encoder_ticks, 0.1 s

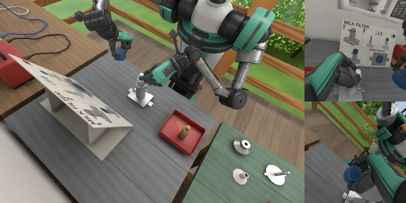R joints 129 38 -121 83 135 -115 -148, 445 -231 1036, 0 1 -100, -99 -14 0, 47, tips 15 14 125, 24 77 125, 6 76 125, -10 43 56, -22 42 51. L joints 46 20 -45 127 20 -79 91, 476 -76 1016, 16 -73 -66, -98 -19 -3, 3, tips 15 -33 124, 16 -57 126, 7 -45 63, -10 -43 56, -22 -42 51. Torso joints 229. Base. Camera 825 174 1480, -49 -26 -83, -58 81 9
3519,2476,668,2993,3582,741,366,47,15,14,125,24,77,125,6,76,125,-10,43,56,-22,42,51,2570,2277,1537,3488,2276,1148,3081,3,15,-33,124,16,-57,126,7,-45,63,-10,-43,56,-22,-42,51,229,0,0,2048

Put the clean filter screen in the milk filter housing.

3518,2476,668,2993,3582,741,366,32,17,41,119,22,64,123,6,64,122,-10,42,56,-21,41,51,2535,2299,1514,3482,2247,1198,3090,0,16,-40,123,17,-50,123,7,-45,63,-10,-43,56,-21,-42,51,229,0,0,2048
